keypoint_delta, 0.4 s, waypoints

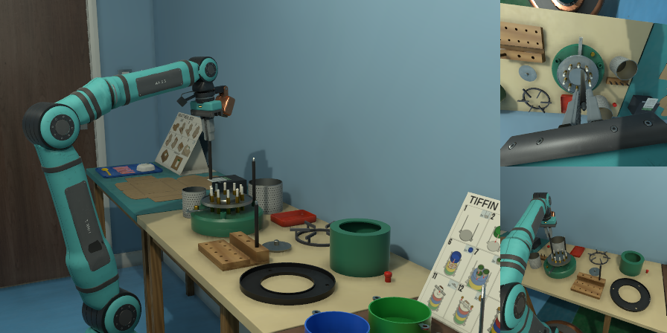R -141 294 1972, 8 99 6, -70 1 72, 11. Camera 614, 0 20 98, 100 2 0

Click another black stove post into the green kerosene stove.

R470557563491500509506499494
